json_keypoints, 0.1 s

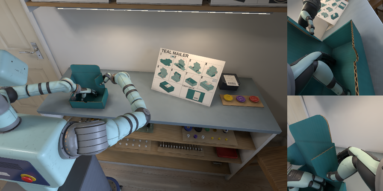R 577 -53 123, -20 80 -57, 97 24 0, 20, tips 10 17 105, 18 52 106, 3 48 106. L 513 26 12, 2 -3 -100, -69 72 -4, 80, tips 12 13 101, 18 -79 105, 4 -81 104. Base. Camera -208 -455 820, 70 10 -71, 13 -99 -1
{"right": {"points": [600.3, -149.1, 191.8, 557.2, -58.4, 123.1, 596.2, -48.6, 123.2], "thumb": [10.4, 17.0, 104.7], "index": [18.1, 51.7, 105.8], "middle": [3.4, 48.0, 105.8]}, "left": {"points": [509.9, 29.2, 132.0, 478.3, 61.8, 10.2, 547.3, -10.3, 14.0], "thumb": [12.3, 12.5, 101.4], "index": [17.8, -79.1, 104.8], "middle": [3.6, -80.8, 103.9]}, "base": [0.0, 0.0, 0.000]}

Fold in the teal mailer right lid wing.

{"right": {"points": [603.2, -145.5, 191.1, 562.7, -54.0, 122.6, 597.0, -45.6, 122.6], "thumb": [12.6, 16.8, 104.7], "index": [18.1, 45.7, 105.8], "middle": [3.4, 42.0, 105.8]}, "left": {"points": [512.6, 29.4, 121.7, 486.2, 56.0, 1.5, 539.3, 1.6, 1.9], "thumb": [12.2, -6.5, 104.4], "index": [17.8, -70.1, 105.8], "middle": [2.6, -75.8, 106.8]}, "base": [0.1, -0.1, 0.000]}
